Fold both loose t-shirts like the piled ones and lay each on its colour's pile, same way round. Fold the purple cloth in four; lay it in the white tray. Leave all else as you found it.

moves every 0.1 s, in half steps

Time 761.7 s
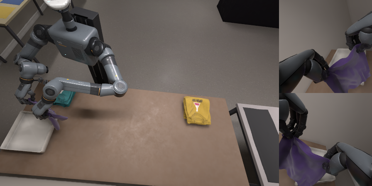C561 R342703343503599486446489416000t517544621i524558624m506559624r487554621e294701425 L372698320486599499567510573000t518458622i524442625m506443624r487448621e482676355

hold
hold
hold
hold
hold
hold
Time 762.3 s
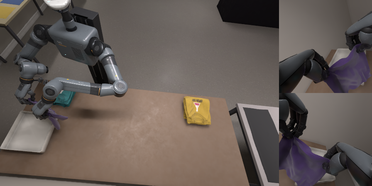C561 R342703343503599486446489416000t517544621i524558624m506559624r487554621e294701425 L372698320486599499567510573000t518458622i524442625m506443624r487448621e482676355

hold
hold
hold
R488496503500496500500 L493496507500496500500
R473492503500490500500 L482494514500490500500
R457488505500484500500 L471490525500486500500
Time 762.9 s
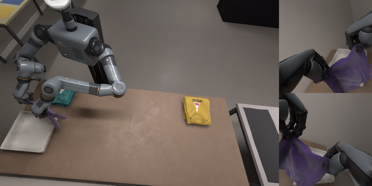C561 R338702343504599486450490414000t517544621i524558624m506559624r487554621e293700428 L369697322486599498564510576000t518458622i524442625m506443624r487448621e480677354

R447486508500480500500 L464490530500482500500
R445486510500480500500 L462490534500478500500
R446490510500480500500 L462492534502478500500
R449492508500478500500 L464494532502480500500
R451492508498478500500 L464498530500480500500
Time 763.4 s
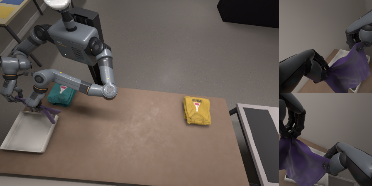C561 R324699346507599487469490406000t517544621i524558624m506559624r487554621e286698442 L359695330486599496548510587000t518458622i524442625m506443624r487448621e467678350

R451496508500480500500 L462500532500480500500
R453498509500482500500 L462500534500480500500
R453500509500484500500 L460502534500482500500
R452504511500484502500 L460506534500484500500
R454506511500484500500 L460508536500484500500
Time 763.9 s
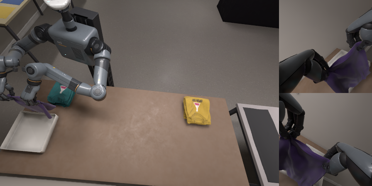C561 R311700348508599488485489402000t517544621i524558624m506559624r487554621e283696453 L349696339487599493532511594000t517458622i524442625m506443624r487448621e450679348

R456506511500484500500 L462510534500484500500
R463506510500484500500 L468512531502484500500
R469508506500486500500 L473514525502484500500
R477514503500488500500 L480514518500488500500
R486516502500490500500 L488518513500492500500e479500504
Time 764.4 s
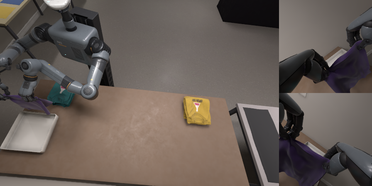C561 R303703350510599489498489401000t517544621i524558624m506559624r487554621e283695459 L341699346488599492519511598000t517458622i524442625m506443624r487448621e437681350

R492516501500494500500 L493516509500494500500
R498512500500496502500 L497512506500496500500
R500508500 L500506502
R500502500
hold
